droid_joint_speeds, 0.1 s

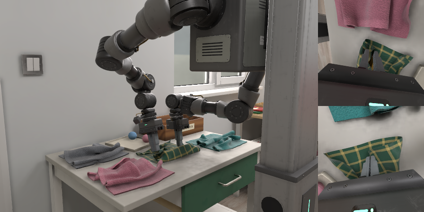R joints 13 -7 -16 85 -2 -108 -73, 449 -119 30, -16 -1 -99, -99 -3 16, 2. L joints 73 5 -116 80 -64 5 77, 410 73 56, -30 -1 -96, 96 3 -30, 14. Torso joints 867. Base. Camera -420 796 410, 74 -66 -15, -67 -74 0

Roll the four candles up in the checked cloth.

[0.00, 0.00, 0.00, 0.00, 0.00, 0.00, 0.00, 0.96, 0.08, 0.10, 0.07, 0.36, -0.01, -0.25, 0.21, 0.87, 0.000, 0.000, 0.000, 0.00]
